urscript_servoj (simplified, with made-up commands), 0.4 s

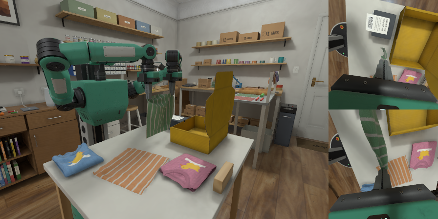R joints 126 20 -102 89 -57 92 -24, 554 -34 273, 1 0 -100, 100 1 1, 2. L joints 122 37 -97 96 117 -100 -30, 553 169 269, -1 0 -100, 100 0 -1, 2. Torso joints 473. Base. Camera 1094 -590 401, -60 76 -25, 78 62 0
right: servoj([2.2041, 0.3426, -1.7763, 1.5458, -0.9933, 1.6070, -0.4229])
right: rq_move(251)
left: servoj([2.1321, 0.6451, -1.6893, 1.6778, 2.0457, -1.7410, -0.5209])
left: rq_move(251)
set_torso([0.473])
set_base([0.000, 0.000, 0.0000])

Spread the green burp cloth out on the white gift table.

right: servoj([2.1834, 0.3328, -1.7838, 1.5173, -1.0107, 1.6023, -0.4437])
right: rq_move(253)
left: servoj([2.1110, 0.6342, -1.6945, 1.6496, 2.0254, -1.7335, -0.5424])
left: rq_move(254)
set_base([0.000, 0.000, 0.0003])
